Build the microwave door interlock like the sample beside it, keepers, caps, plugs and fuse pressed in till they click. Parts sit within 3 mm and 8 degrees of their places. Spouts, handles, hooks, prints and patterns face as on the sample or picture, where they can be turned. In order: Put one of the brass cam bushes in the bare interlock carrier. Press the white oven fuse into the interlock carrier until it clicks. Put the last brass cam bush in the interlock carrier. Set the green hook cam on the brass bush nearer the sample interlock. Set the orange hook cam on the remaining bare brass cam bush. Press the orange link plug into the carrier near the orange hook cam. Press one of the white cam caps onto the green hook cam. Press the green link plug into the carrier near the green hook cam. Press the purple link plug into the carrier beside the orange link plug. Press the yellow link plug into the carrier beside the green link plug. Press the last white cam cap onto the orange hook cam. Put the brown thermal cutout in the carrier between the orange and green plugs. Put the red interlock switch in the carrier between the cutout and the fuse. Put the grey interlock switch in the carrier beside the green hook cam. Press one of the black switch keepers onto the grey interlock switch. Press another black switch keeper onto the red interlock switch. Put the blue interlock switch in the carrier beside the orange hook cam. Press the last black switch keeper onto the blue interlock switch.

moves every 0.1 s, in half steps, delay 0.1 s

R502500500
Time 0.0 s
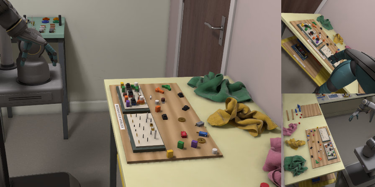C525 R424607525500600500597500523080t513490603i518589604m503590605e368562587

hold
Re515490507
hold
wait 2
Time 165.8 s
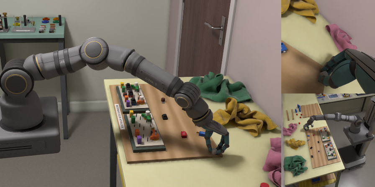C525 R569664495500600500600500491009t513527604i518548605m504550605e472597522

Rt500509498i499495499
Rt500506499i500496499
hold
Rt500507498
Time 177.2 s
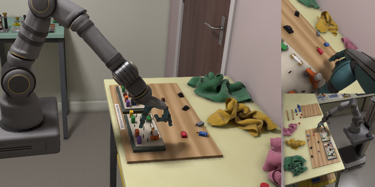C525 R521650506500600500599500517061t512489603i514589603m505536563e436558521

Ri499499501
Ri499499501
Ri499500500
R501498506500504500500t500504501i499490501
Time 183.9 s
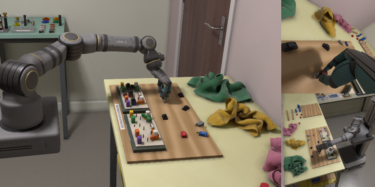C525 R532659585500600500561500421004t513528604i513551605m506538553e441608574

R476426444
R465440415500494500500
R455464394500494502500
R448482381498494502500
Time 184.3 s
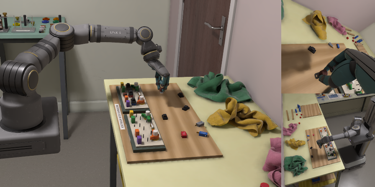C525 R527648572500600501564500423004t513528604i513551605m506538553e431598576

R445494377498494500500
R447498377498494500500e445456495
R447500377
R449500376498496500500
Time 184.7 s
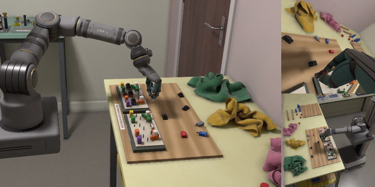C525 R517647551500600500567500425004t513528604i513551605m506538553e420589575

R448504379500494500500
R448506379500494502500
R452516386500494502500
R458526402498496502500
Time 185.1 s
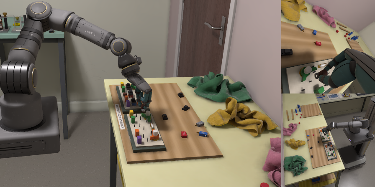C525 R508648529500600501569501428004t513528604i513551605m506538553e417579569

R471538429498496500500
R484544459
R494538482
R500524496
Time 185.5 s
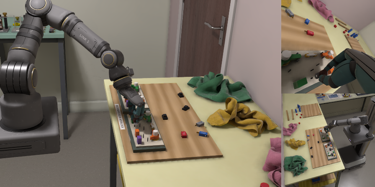C525 R504655520500600500571500429004t513528604i513551605m506538553e419575566

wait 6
R502500500
hold
hold
hold
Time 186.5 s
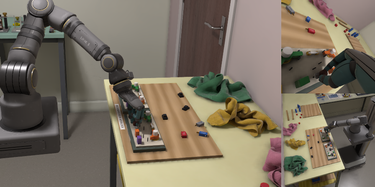C525 R504656520500600500571500429004t513528604i513551605m506538553e420575566

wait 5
R500502498
R500506498
R500508498
R502510500
R502508500
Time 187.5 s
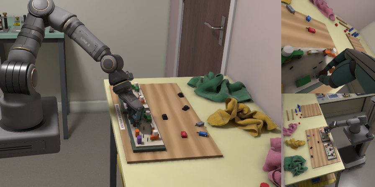C525 R504658520500600500571500429004t513528604i513551605m506538553e420576566

R502508500
hold
hold
hold
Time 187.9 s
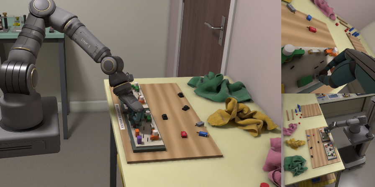C525 R504659520500600500571500429004t513528604i513552605m506538553e421576566

R500504498
R500508498
hold
hold
hold
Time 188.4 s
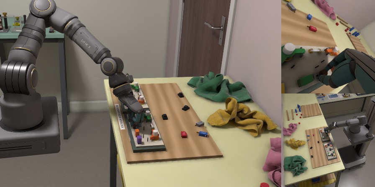C525 R504660520500600500571500429004t513528604i513552605m506538553e421576566

R502500500t502505499i501495499
Rt500502500i500498500
Rt500499500i500501500
Rt500499500
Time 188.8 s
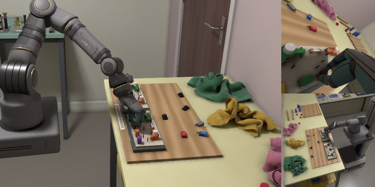C525 R504660520500600500571500429005t513527604i513552605m506538553e421576566

Rt500498500i500502500
hold
Ri500501500
Rt500498500m500499503
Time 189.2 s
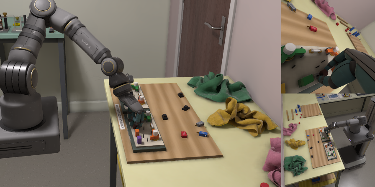C525 R504660520500600500571500429008t513525604i513554605m506538553e421576566

Ri500501500m500499506
Rm500499507
R500496498t500499500
R500476498m499500504
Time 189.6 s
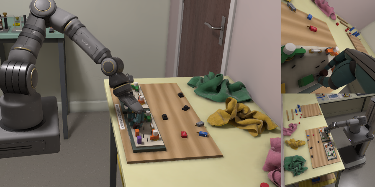C525 R504660520500600500571500429009t513524604i513555605m506536559e421576566

R506454499500502500500
R534440499500516500500
R568442497500532500500
R602458498500544500500
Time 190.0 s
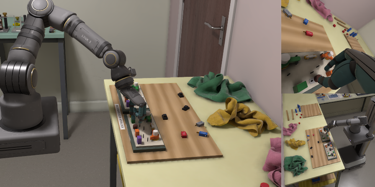C525 R509651520500600500565500424010t513523604i513555605m505536562e422579568

R620476496500546500500
R628496495500546500500e630588489
R626510495500546500500
R612528497500546500500
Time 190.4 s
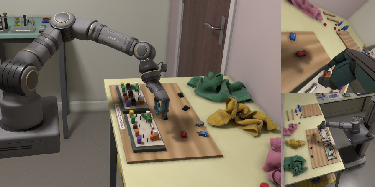C525 R531648520500600500540500408010t513523604i513555605m505536562e444593567

R592542499502546498500
R560550498502546498500
R534548499500544498500
R514532499500530500500
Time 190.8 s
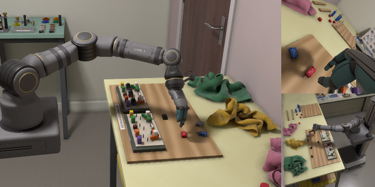C525 R543656519500600500512500401010t513523604i513555605m505536562e460606558

hold
hold
hold
hold
hold
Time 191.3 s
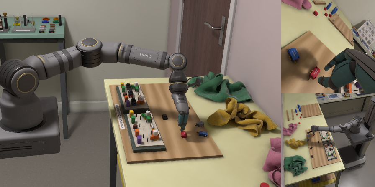C525 R544658519499600500506500400010t513523604i513555605m505536562e462608555

R500498500
hold
R500498500
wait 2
R504502498t500494500i500506500
R506506497500502498500t500491500i500509500
R508512497
R508514495m500500501
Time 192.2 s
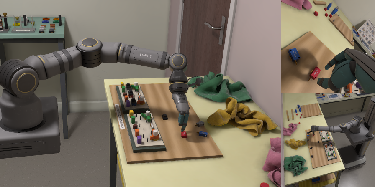C525 R545659520500600500505500400019t513517604i513562605m505536562e463608555

R508514495
R508512495
R506512497
R502514498
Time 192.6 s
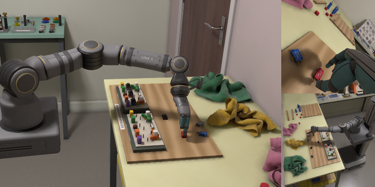C525 R546661519500600500505500400023t513515604i513564605m505536563e464610554

R500516498
R500518498
hold
hold
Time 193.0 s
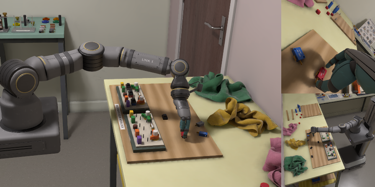C525 R546664519500600500505500400023t513515604i513564605m505536563e464611554

hold
R500500500
hold
Rt500503500i500497500
Rt500505500i500495500
Rt500505500
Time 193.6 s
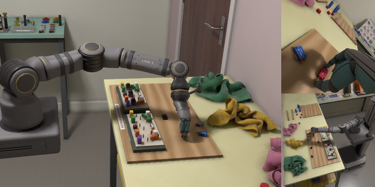C525 R546665519500600500505500400021t513516604i513563605m505536563e464611554

Rt500504500i500495500
Rt500504500i500495500
Ri500495500
Rt500501500i500498500
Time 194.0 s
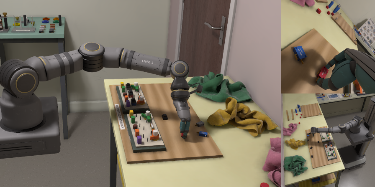C525 R546665519500600500505500400014t513520605i513558606m505536563e464611554

Rt500504499i500494498m500500499
Rt501509498i501491497m500500497
Rt501511497i501490497
Rt501511497i501490497m500500497
Ri501490498m500500497
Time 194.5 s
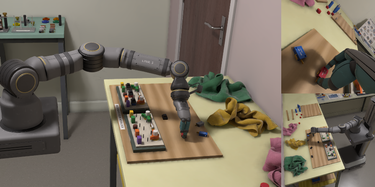C525 R546665519500600500505500400013t513521604i513557605m505536560e464611554

hold
Rm500500497
hold
hold
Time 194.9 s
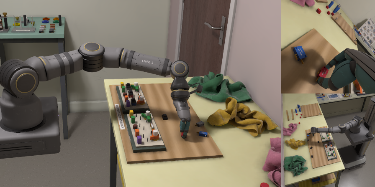C525 R546665519500600500505500400012t513521604i513557605m505536556e464611554

Rt500510498m500500498
hold
R500500498
Rm500501498
hold
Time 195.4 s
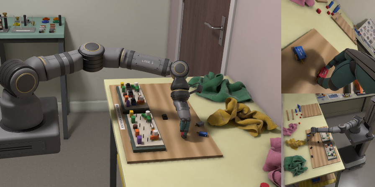C525 R546665519500600500505500400013t513521604i513557605m505536554e464611554

hold
R498496498
R498488498
R500472498
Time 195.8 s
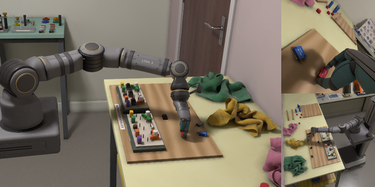C525 R546664519500600500505500400013t512521604i513557605m505537553e464611554

R500460498500496500500
R500460500500482500500
R498470500500466500500
R498478500500456502500e465474534
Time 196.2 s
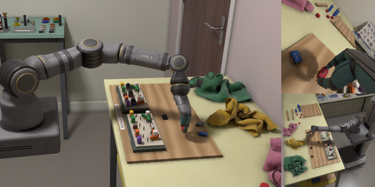C525 R546658519500600500514500401013t512521604i513557605m505537553e462606556

R496480498500454500500
R496480498500454500500
R492480501500452500500
R490480501500452500500
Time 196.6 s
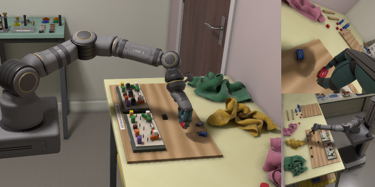C525 R545654519500600500542500409013t512521604i513557605m505537553e456600561

R486480499500452500500
R484482500500454500500
R482482500500454500500
R480484502500454500500
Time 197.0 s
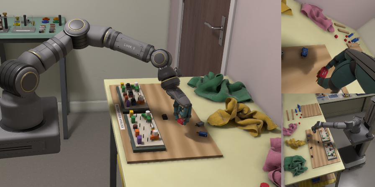C525 R542651519500600500566500425013t512521604i513557605m505537553e450590561

R478486500500452500500
R476490500500452500500
R476490500500452500500
R476492500500454500500
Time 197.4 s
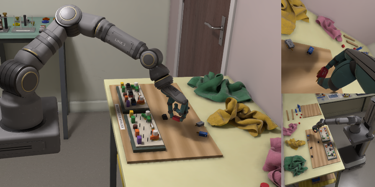C525 R538649519500600500585500448013t512521604i513557605m505537553e444577555

R476494500500454502500
R476496500500452502500
R476496500500452502500
R474494501500452500500
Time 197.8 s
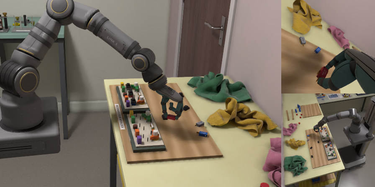C525 R534648520500600500597500474013t512521604i513557605m505537553e441566543

R474496501500452500500e482460423
R474496501500452500500e485470429
R476498500500452500500
R476498500502452500500
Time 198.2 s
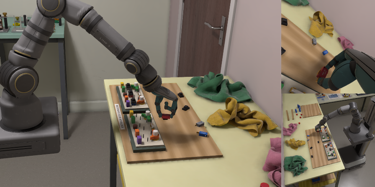C525 R529648520500600500600500503013t512521604i513557605m505537553e438560530

R476498500502452500500
R476498502500452500500
R474500503500452500500
R474502503500452500500
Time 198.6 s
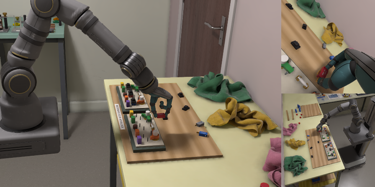C525 R525648520500600500595500532013t512521604i513557605m505537553e437558522

R474502501500452500500
R476502500500452500500
R478502500500452500500
R478502500500454502500
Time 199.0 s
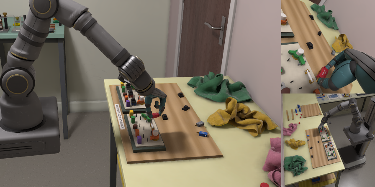C525 R520648521501600500581500558013t512521604i513557605m505537553e437558519

R478504500500454502500
R478504502500452502500
R480504502500452500500
R482504500500454500500
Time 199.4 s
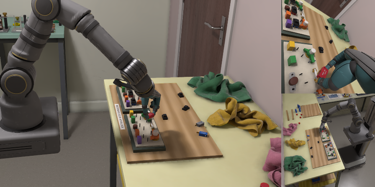C525 R516649521500600500561500579013t512521604i513557605m505537553e440560518

R484506500500454500500
R484508500500454500500
R486508501500452500500
R486508501500452502500e528518503
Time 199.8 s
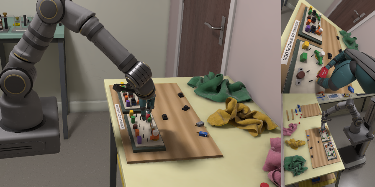C525 R513650521501600500536500593013t512521604i513557605m505537553e444562517

R488508501500452502500
R490510501500454502500
R492510501500454500500
R494510499500454500500
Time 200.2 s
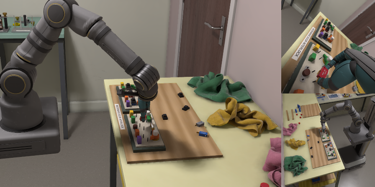C525 R511652521500600500508500600013t512521604i513557605m505537553e449565517

R496510500500454500500
R498514500500460500500
R500518500500468500500
R500514498
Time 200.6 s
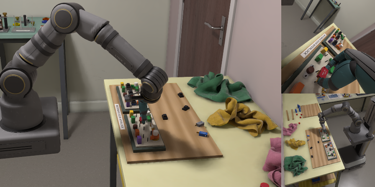C525 R511654522500600500482500598013t512521604i513557605m505537553e453569517

hold
R500502500500498500500
hold
hold
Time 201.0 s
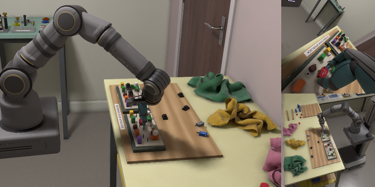C525 R511655521500600500479500598013t512521604i513557605m505537553e454570517

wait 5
R500502500
R500506500
R500508500
R500508500
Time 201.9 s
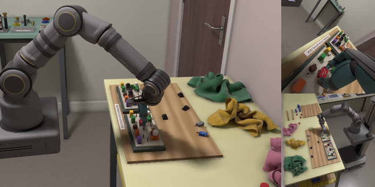C525 R511656522500600500479500598013t512521604i513557605m505537553e455570517

R500508500
R500508500
hold
hold
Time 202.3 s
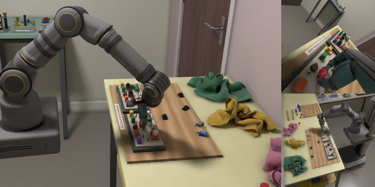C525 R511657522500600500479500598013t512521604i513557605m505537553e455570517

hold
R500504498
R500506500
R500510500
R500510500
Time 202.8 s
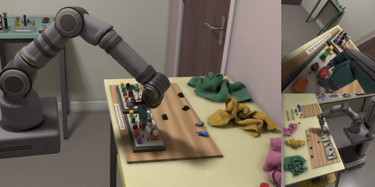C525 R511658522500600500479500598013t512521604i513557605m505537553e456571517

R500510500
R500510500
hold
hold
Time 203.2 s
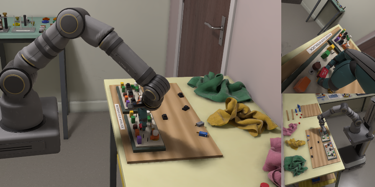C525 R511660522500600500479500598013t512521604i513557605m505537553e456572516

hold
Rt501505499i501495499
Rt500501500i500499500
Rt500499500i500501500
Rt500499500i500502500
Rt500498500i500503500
Rt500497500i500503500
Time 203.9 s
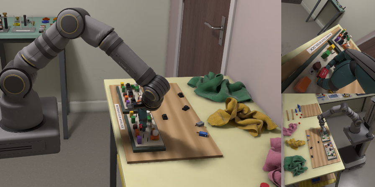C525 R511660522500600500479500598017t512519604i513559605m505537553e456572516

Rt500495500i500507500m500499504
Ri500507500m500499506
Ri500507500m500499506
Rt501499500m500500505
Rm500500504
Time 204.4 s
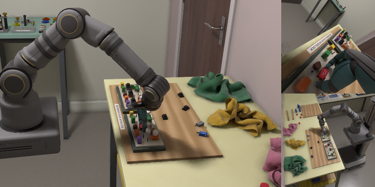C525 R511660522500600500479500598024t512514604i513566605m505536559e456572516

Ri500501500
R502488498i500499500
R500466498
R512448503500508500500i500498500
